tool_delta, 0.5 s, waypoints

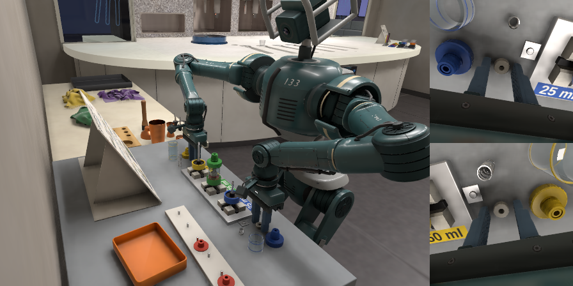R -62 533 1041, 0 100 0, -49 0 87, 35. L 138 533 676, 0 100 0, -48 0 88, 31. Base. Camera 548, 1 41 91, 100 -3 0

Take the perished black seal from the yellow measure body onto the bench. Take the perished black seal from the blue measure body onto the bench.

R500500470500500500499 L501502481500500500504 B500500500
